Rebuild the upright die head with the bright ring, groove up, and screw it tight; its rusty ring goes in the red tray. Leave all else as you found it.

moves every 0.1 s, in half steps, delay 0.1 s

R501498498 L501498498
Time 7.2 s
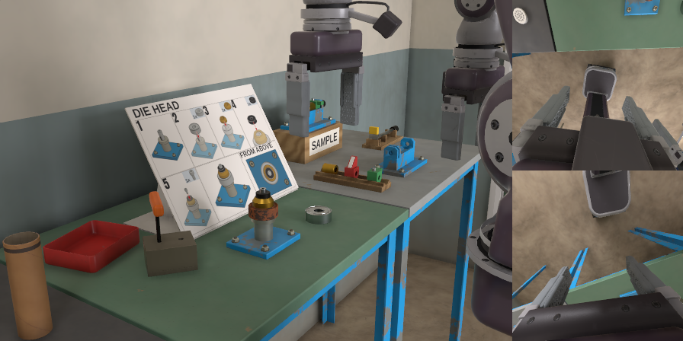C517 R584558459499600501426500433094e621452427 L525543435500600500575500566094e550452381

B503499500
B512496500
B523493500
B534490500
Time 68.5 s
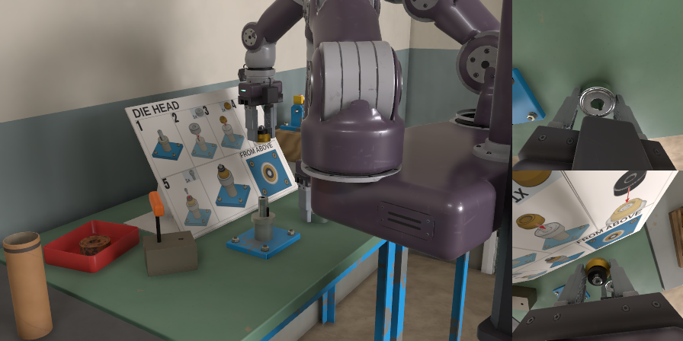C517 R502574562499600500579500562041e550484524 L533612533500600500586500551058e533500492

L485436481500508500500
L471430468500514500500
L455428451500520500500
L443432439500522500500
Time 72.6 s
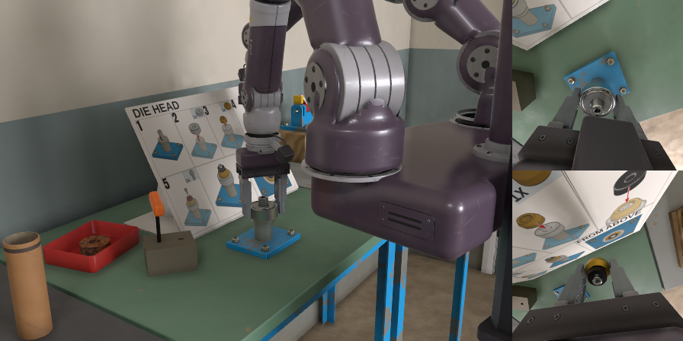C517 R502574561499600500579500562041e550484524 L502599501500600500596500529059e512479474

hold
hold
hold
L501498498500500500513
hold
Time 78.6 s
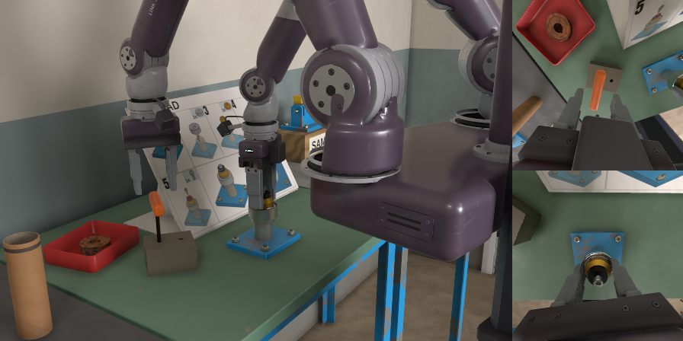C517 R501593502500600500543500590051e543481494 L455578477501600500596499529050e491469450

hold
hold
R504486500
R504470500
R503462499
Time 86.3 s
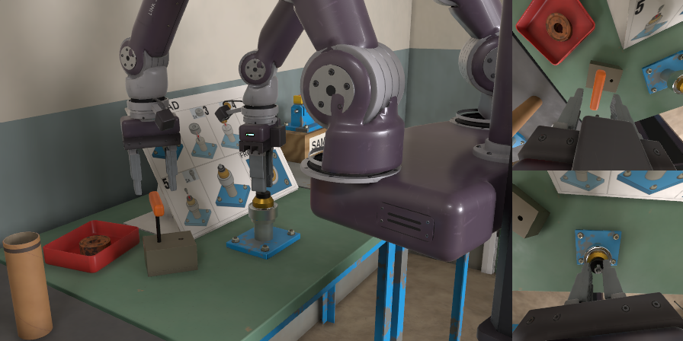C517 R501586502500600500539500592021e546476494 L455578477501600500596499529050e491469450

R503500499499518502500
R504498500499538502500
R503498499500572500500
R503498499500600500500
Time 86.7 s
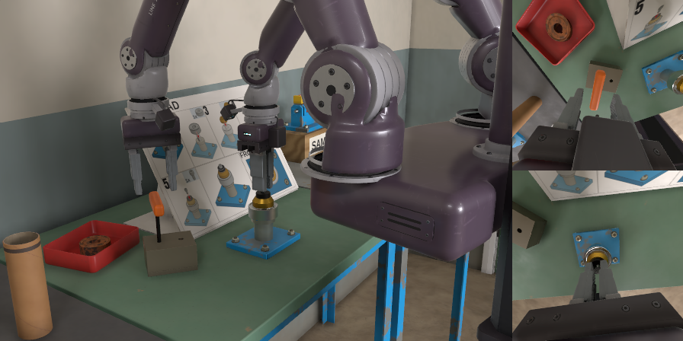C517 R501586502499600500552500585012e546476494 L455578477501600500596499529050e491469450

R503498499500614500500
R503498499501618498500
R501498498501616498500
R501498498500616500500
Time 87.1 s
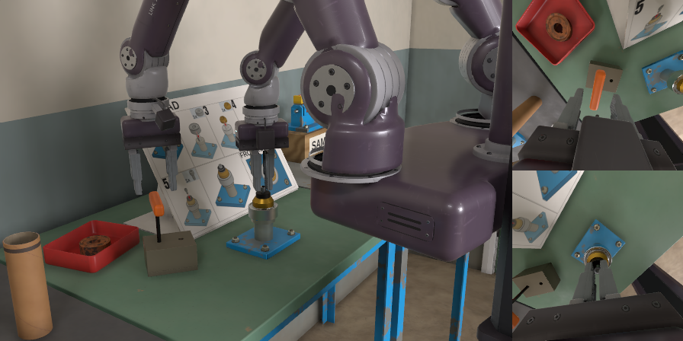C517 R502586502500600500600500509012e546476494 L455578477501600500596499529050e491469450

R501498498502614501500
R501498498500614500500
R499498497500616500500
R499498497500616500500
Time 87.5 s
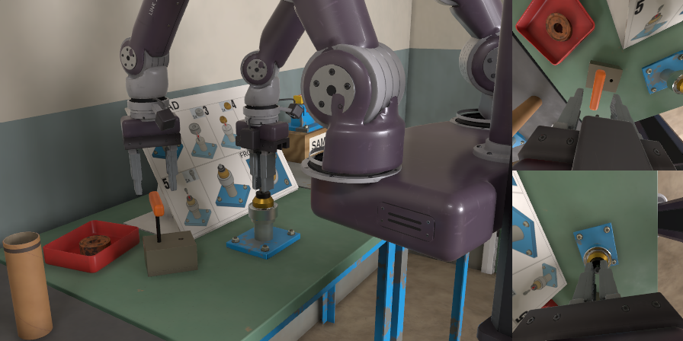C517 R502586502500600500578500437012e546476494 L455578477501600500596499529050e491469450

R498498499500614500500
R498498499500614500500
R498498499502616501500
R498498499502616501500
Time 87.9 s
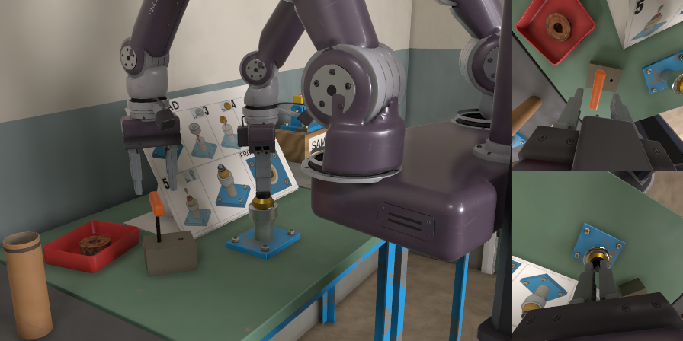C517 R502586502501600500489500401012e546476494 L455578477501600500596499529050e491469450

R498498499501614503500
R499498502501614503500
R499498502502616501500
R499498502502616501500
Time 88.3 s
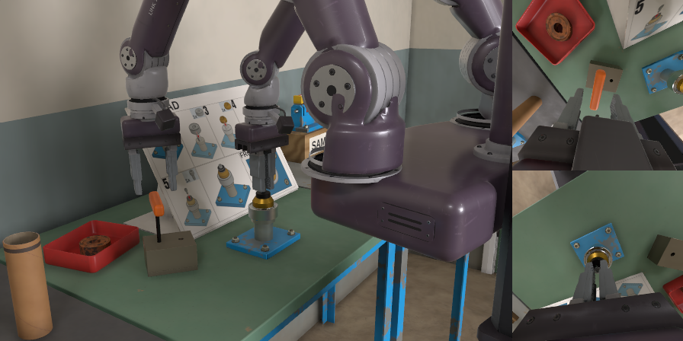C517 R502586502500600500416500445012e546476494 L455578477501600500596499529050e491469450

R499498502502614501500
R499500502502616501500
R501500503502616501500
R501500503502616501500
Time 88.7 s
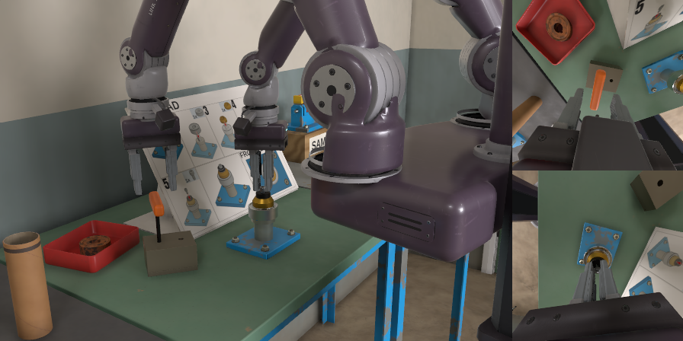C517 R502586502500600500405500530012e546476494 L455578477501600500596499529050e491469450

R502500501502616501500
R502500501502614501500
R502500501502608501500
R502500501502596501500
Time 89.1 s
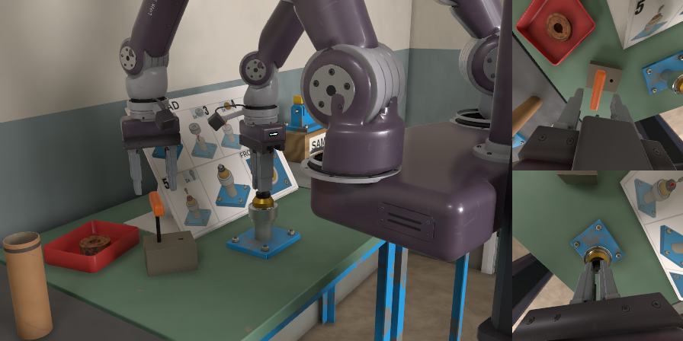C517 R501586502500600499462500592012e546476494 L455578477501600500596499529050e491469450

R502498501502556501500
R502498501500518500500
hold
hold
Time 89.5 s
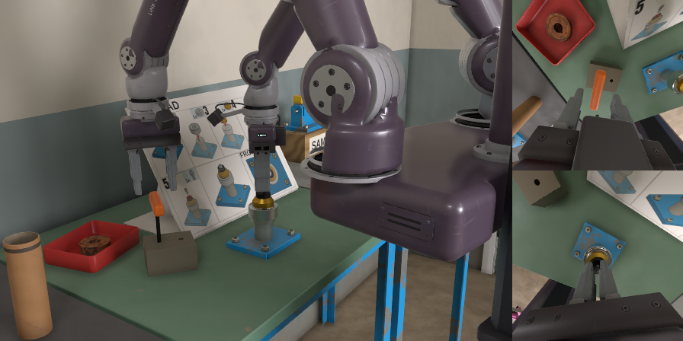C517 R501586502500600499496501600012e546476494 L455578477501600500596499529050e491469450

R503498499502484501510
R503498499503460499509
R503500499501428498500
R502500501498400499500
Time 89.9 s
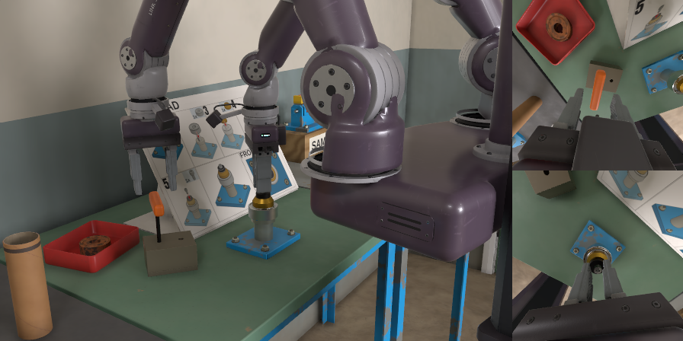C517 R501586502500600501475499597021e546476493 L455578477501600500596499529050e491469450

R504498500497388501500
R504498500499384502500
R503498499500384500500
R503498499498384499500
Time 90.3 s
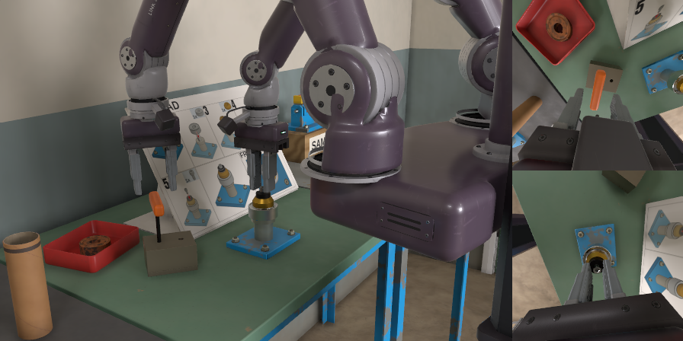C517 R502586502500600501410499545021e546476494 L455578477501600500596499529050e491469450

R502498501498384499500
R502498501500384500500
R503498499500384500500
R504500500498386499500
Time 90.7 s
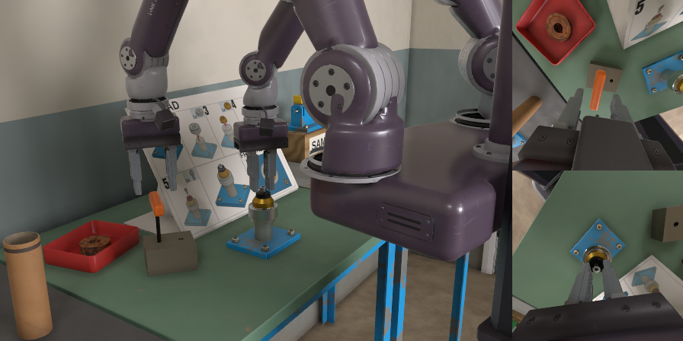C517 R501586502500600501409500459021e546476493 L455578477501600500596499529050e491469450

R504500500498386499500
R503498499498384499500
R503498499500382500500
R502498501500384500500
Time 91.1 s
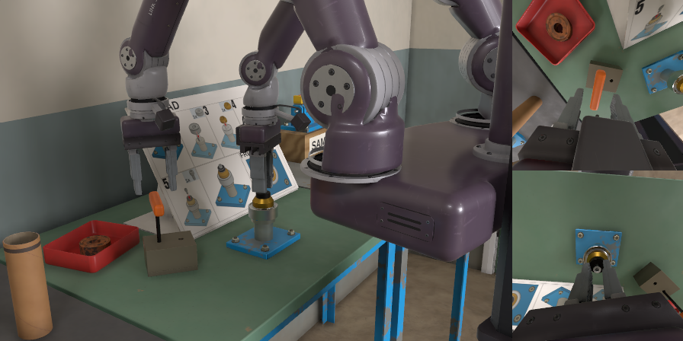C517 R501586502500600500464500407021e546477494 L455578477501600500596499529050e491469450

R503498499498386499500
R503498499498384499500
R502498501500384500500
R502498501499386502500
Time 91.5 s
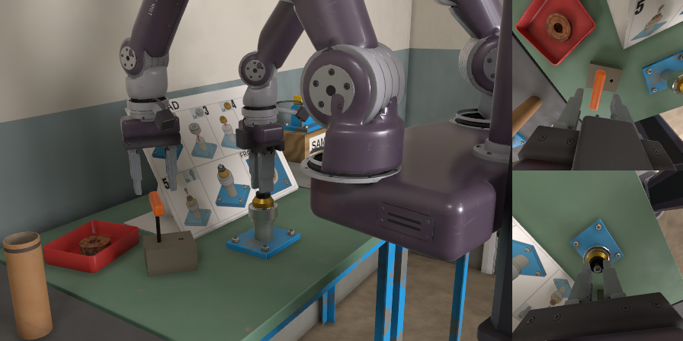C517 R501586502500600500558500419021e546477494 L455578477501600500596499529050e491469450

R503498499497386501500
R504498500500384500500
R504498500500384500500
R503498499500386500500
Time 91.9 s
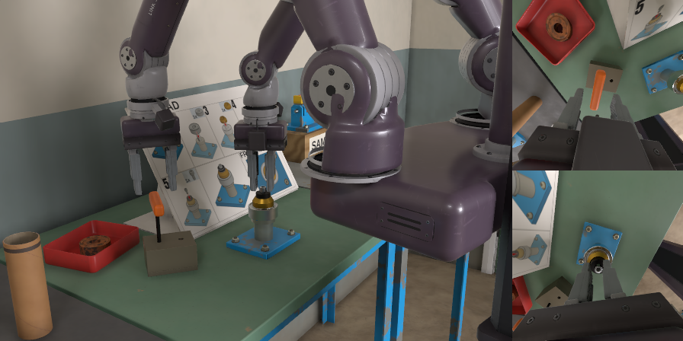C517 R501586502500600501600500494021e546476494 L455578477501600500596499529050e491469450

R502500501500386500500
R502500501498386499500
R503498499498392499500
R503498499499406502500
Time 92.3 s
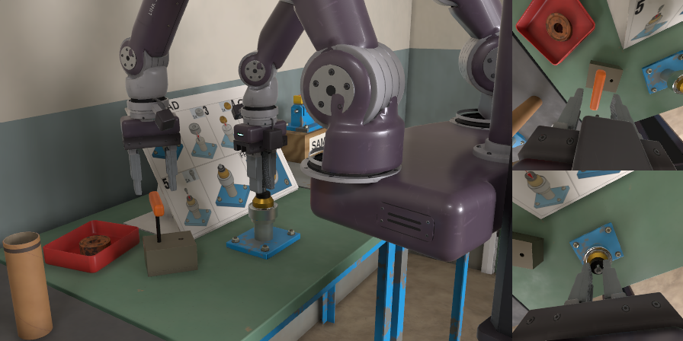C517 R501586502501600501569499572021e546477493 L455578477501600500596499529050e491469450

R503498499499444502500
R504498500500480500500
hold
R502498501
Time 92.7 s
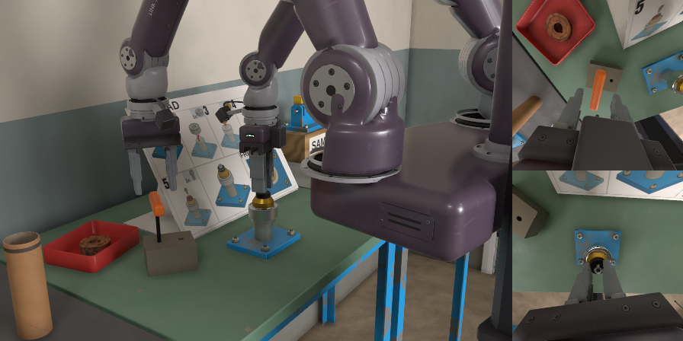C517 R502586502500600501539499592021e546476493 L455578477501600500596499529050e491469450

R502498501500504500486
R502498501497518501500
R503498499497538501500
R503500499500572500500
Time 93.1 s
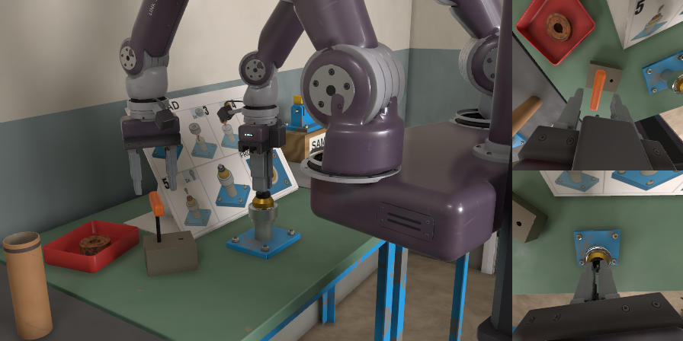C517 R501586502500600500548500588011e546476494 L455578477501600500596499529050e491469450

R501500498500600500500
R501500498500612500496
R501498498503616499500
R501498498503616499500
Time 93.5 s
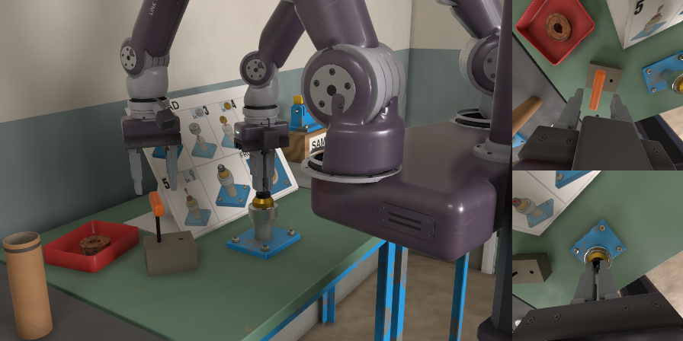C517 R502586502500600499595500530011e546476494 L455578477501600500596499529050e491469450

R501498498500614500500
R499498497500616500500
R499498497500618500500
R499498497500616500500
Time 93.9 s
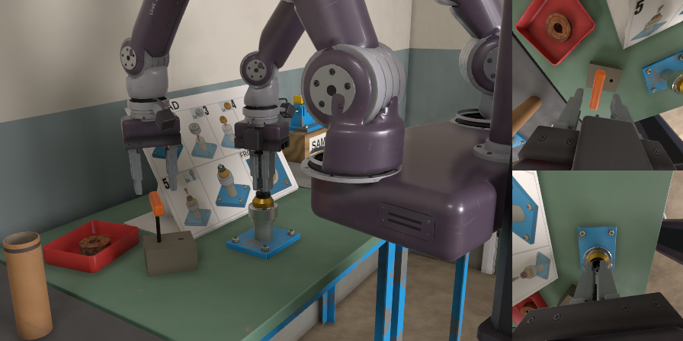C517 R502586502500600500584500446011e546476494 L455578477501600500596499529050e491469450

R498498499500616500500
R498498499500616500500
R498498499502616501500
R498498499502616501500
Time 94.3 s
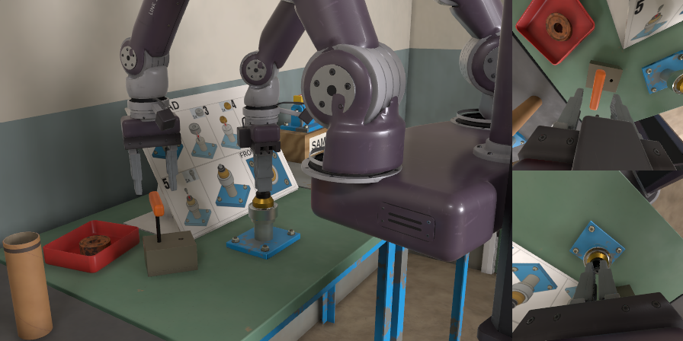C517 R502586502500600499511499401011e546477494 L455578477501600500596499529050e491469450

R497498501502616501500
R497498501502616501500
R497498501502616501500
R497498501502614501500
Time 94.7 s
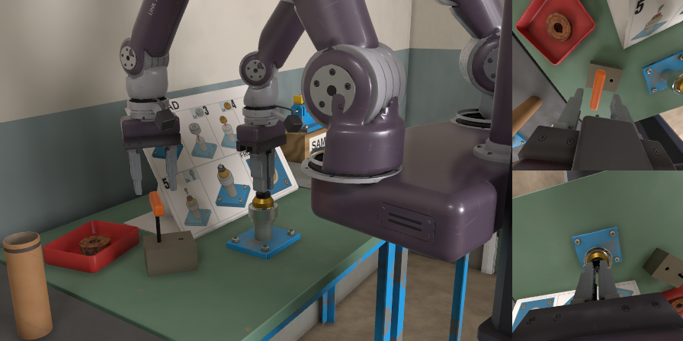C517 R502586502501600500430500429011e546477494 L455578477501600500596499529050e491469450

R497498501502614501500
R499498502502616501500
R499498502502616501500
R499498502502616501500
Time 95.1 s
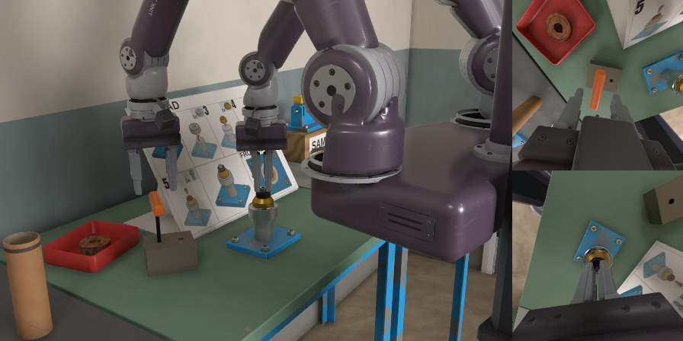C517 R502586502501600499400501509011e546477494 L455578477501600500596499529050e491469450

R499498502502614501500
R501498503503616499500
R501498503503616499500
R501498503503610499500
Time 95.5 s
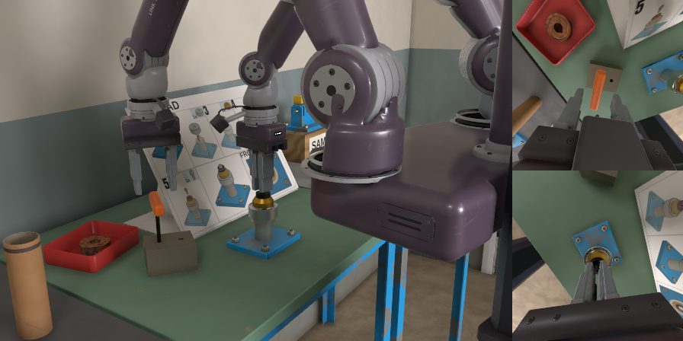C517 R501586502500600499443501582011e546477494 L455578477501600500596499529050e491469450

R502498501502594501500
R502498501502556501500
R502496501502520501500
hold
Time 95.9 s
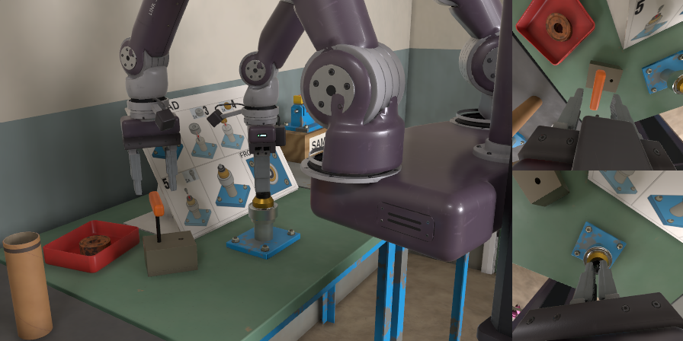C517 R501586502500600499496501600011e546477494 L455578477501600500596499529050e491469450

hold
R502496501502482501510
R503496499502460501500
R503498499500428500500
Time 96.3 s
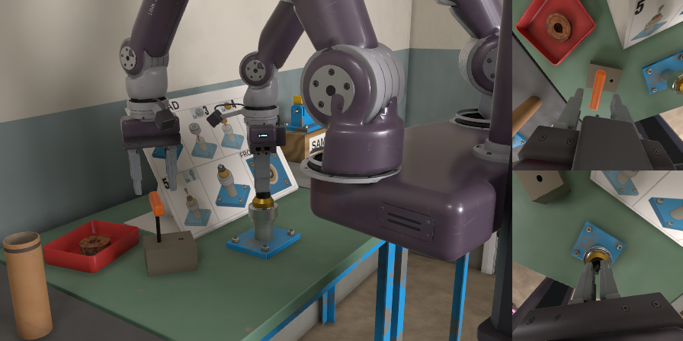C517 R501586502500600500487500599021e546477494 L455578477501600500596499529050e491469450

R504500500500400500500
R502498501500386500500
R503498499500384500500
R503498499498384499500
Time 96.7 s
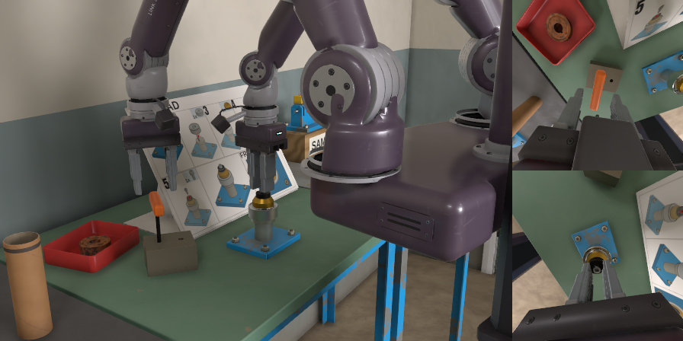C517 R501586502500600501422500563021e546476494 L455578477501600500596499529050e491469450

R504498500498384499500
R504500502498386499500
R503500499498384499500
R503498499499384502500
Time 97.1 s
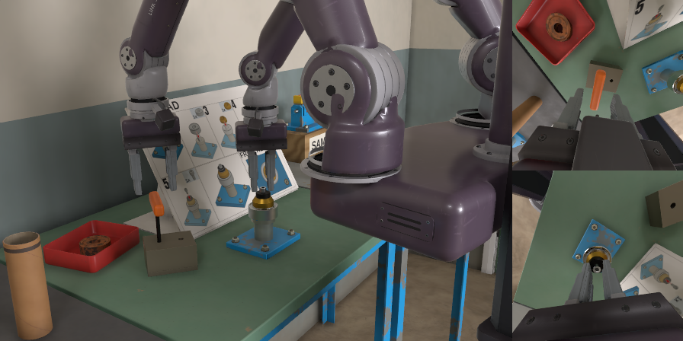C517 R501586502500600500402501480021e546477494 L455578477501600500596499529050e491469450

R503498499499384502500
R503498499498384499500
R502498501498384499500
R504498502500384500500
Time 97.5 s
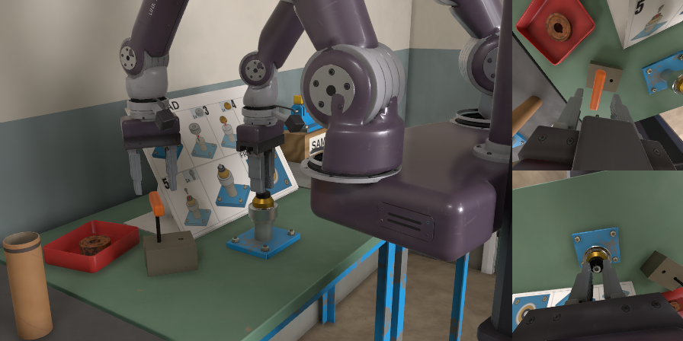C517 R501586502500600500454500411021e546477494 L455578477501600500596499529050e491469450

R504498500500386500500
R503498499500384500500
R503498499498384499500
R503500499498386499500
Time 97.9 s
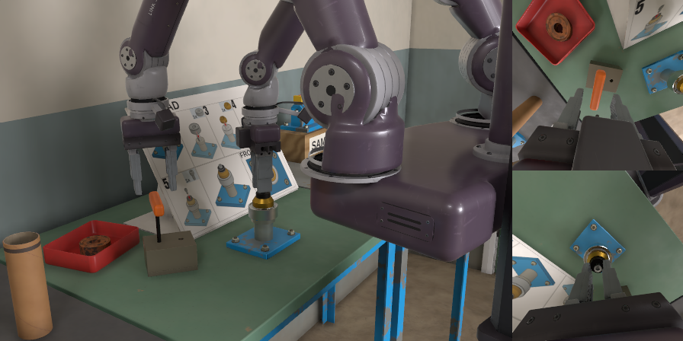C517 R501586502500600500539500408021e546476494 L455578477501600500596499529050e491469450

R502500501499384502500
R502498501499384502500
R503498499500386500500
R503498499500386500500
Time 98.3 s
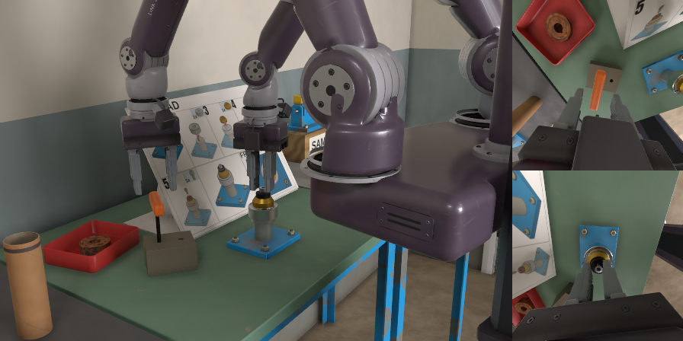C517 R501586502500600500593500462021e546477494 L455578477501600500596499529050e491469450

R503498499500384500500
R504498500498384499500
R504498500497384501500
R502498501499392502500
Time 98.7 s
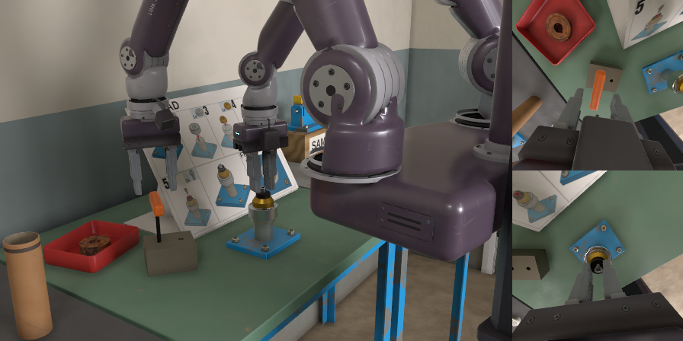C517 R501586502501600500582499557021e546477493 L455578477501600500596499529050e491469450

R502498501500406500500
R503498499500444500500
R503498499499482502500
hold
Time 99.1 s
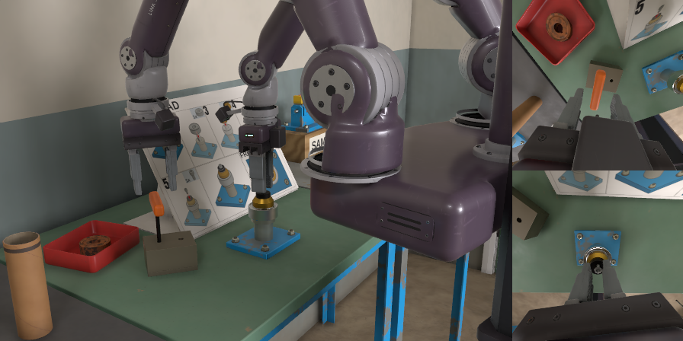C517 R501586502500600501540499592021e546477493 L455578477501600500596499529050e491469450

R504498500500500500500
R503500499500504500487 L503500499
R503500499500518500500 L503514499
R503500499500538500500 L503530499499498502500
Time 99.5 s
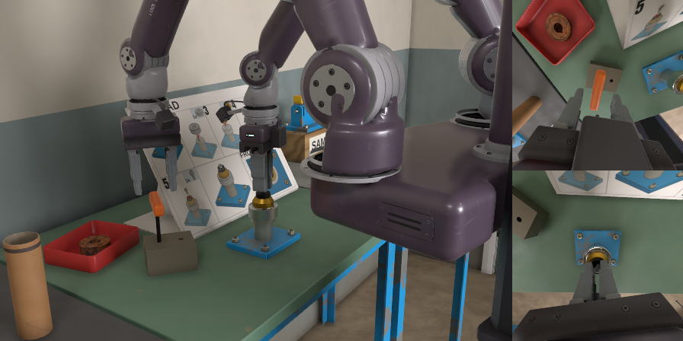C517 R502586502500600500542500591012e546476494 L455578477500600500596500529050e491469450

R503500499500572500500 L501540498
R503500499500602500500 L501544498
R503500499501614498500 L503546499
R501500498501614498500 L503542499
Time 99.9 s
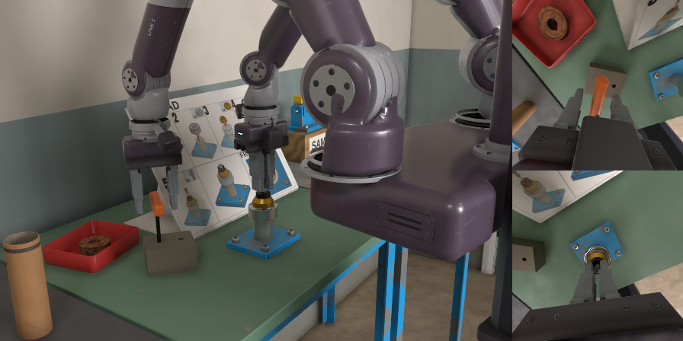C517 R502586502500600500586500550012e546476494 L455588477500600500595500530050e488474453

R501500498503614499500 L503538499
R501500498502616501500 L504532497
R501500498502616501500 L503518499
R501500498500614500500
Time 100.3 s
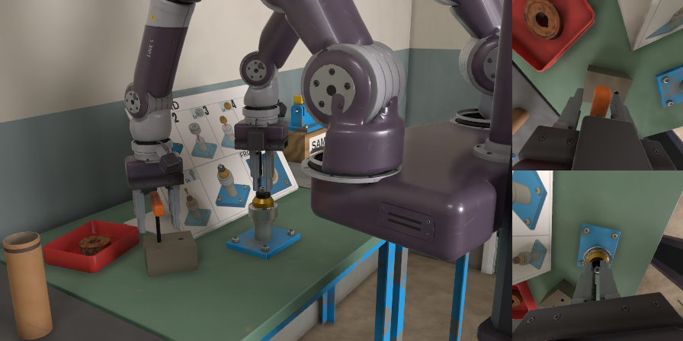C517 R502586502500600500594500465012e546477494 L455596477500600499595500530050e484480456

R501500498500614500500
R501500498500616500500
R501500498502616501500
R500500500502616501500
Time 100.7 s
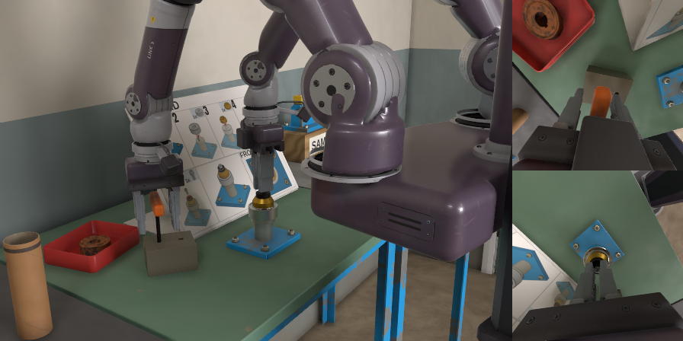C517 R502586502501600500533500406012e546477494 L455596477500600500595500530050e484480456

R500500500500616500500
R500500500502616501500
R500500500502616501500
R500500500502614501500
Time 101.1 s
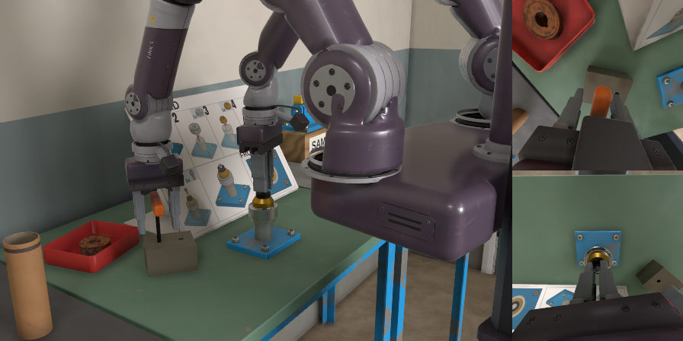C517 R502586502501600500448501415012e546477494 L455596477500600500595500530050e484480456

R500500500502616501500
R500500500502616501500
R500500500502614501500
R500502500502616501500
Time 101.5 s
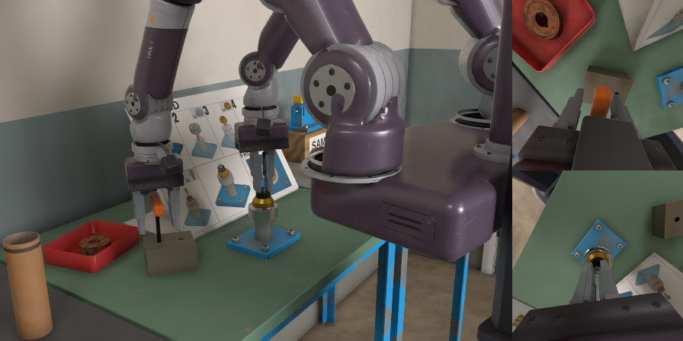C517 R502586502501600500401501486012e546477494 L455596477500600500595500530050e484480456

R502502501502616501500
R502502501502616501500
R502502501502616501500
R502502501503614499500
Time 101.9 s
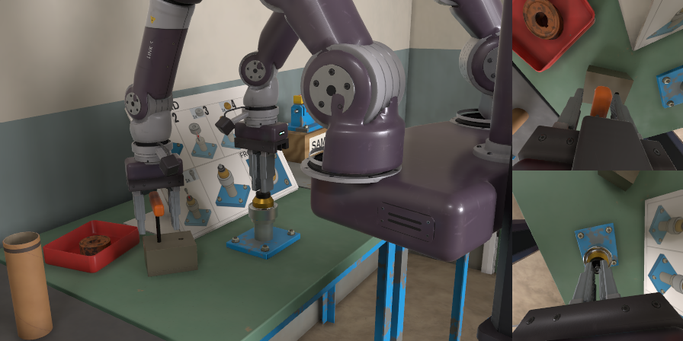C517 R502586502500600499427501568012e546477494 L455596477500600500595500530050e484480456

R502502501503608499500
R503502499502594501500
R503502499502556501500
R503502499502520501500
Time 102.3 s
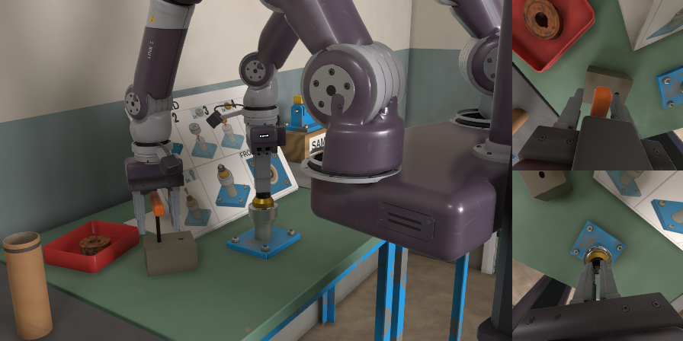C517 R502586502500600500492500600012e546477494 L455596477500600500595500530050e484480456

hold
hold
R503498499500500500500
hold
hold
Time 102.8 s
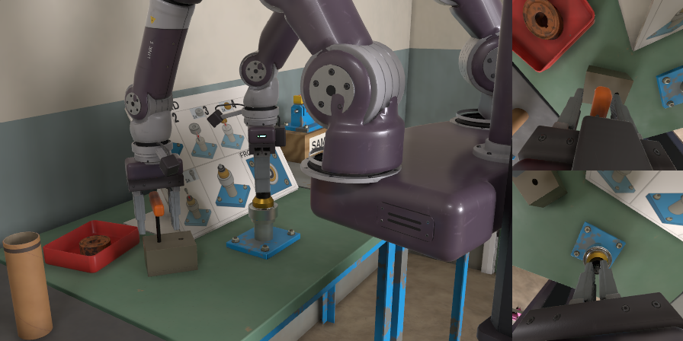C517 R502586502500600500497500600012e546477494 L455596477500600500595500530050e484480456

L503498499
R503498499500500500514 L503498499500500500460
L503498499500500500460
L503498499500500500460
L503498499500500500490
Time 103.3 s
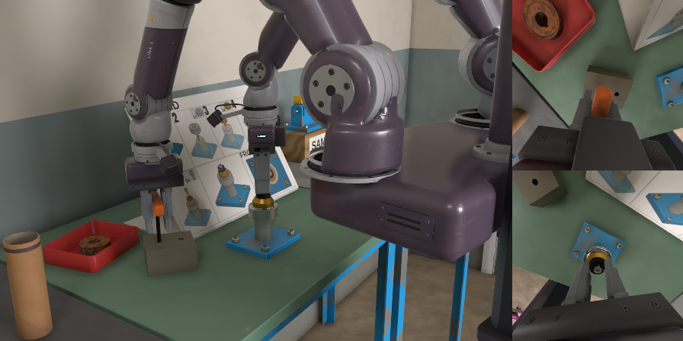C517 R501586502500600500497500600026e546477494 L455596477500600500595500530022e484480456

L502498501500500500490
R502484501500498500500 L502482501500500500490
R504466502500498500504 L503460499
R512454508500486500500 L504438500
R523450520498470499513 L506424501500498500500
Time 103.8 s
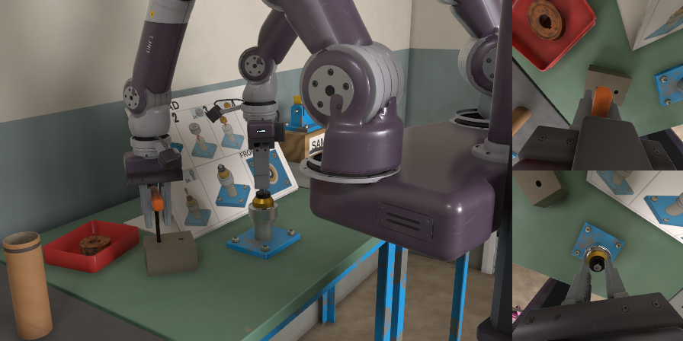C517 R501583502500600500496500600026e548475493 L455593477500600500595500530022e486477455

R541462544497440501500 L520422510500476500500
R558478564499410502522 L539430519500446500500
R568488574500396500500 L560446532500418500500
R569492576500392500510 L575456537501400498500
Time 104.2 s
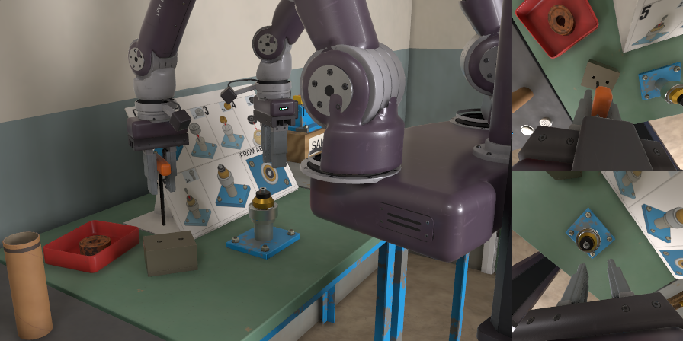C517 R510575511499600500453500588048e556468497 L459577479499600500587501548022e494467451

R569492576500390500500 L581460540499390497500
R569490576500390500508 L582462538499388497500
R568492574501396498500 L582462538501388498500
R564492569501402498504 L583462539503388499500
